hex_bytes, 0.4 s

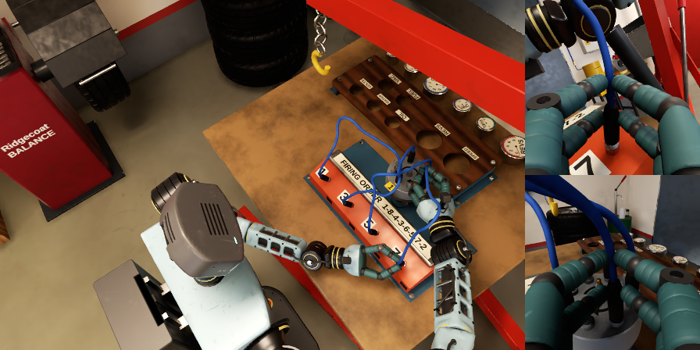R 305 985 541, -6 6 100, 100 1 6, 3, tips 18 -10 132, 19 9 132, -19 14 131, -19 -10 131. L 213 1088 342, 94 -26 -23, -12 37 -92, 2, tips 18 7 132, 19 -12 132, -19 -14 131, -19 11 131. Base. Camera 1215, -11 86 50, 99 12 0

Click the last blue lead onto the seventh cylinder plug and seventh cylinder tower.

7907FC8037FD7D37F7FFF8008008008008008008008008008008008007A280B8117FE7E480EFFF800800800800800800800800800800800800800800800
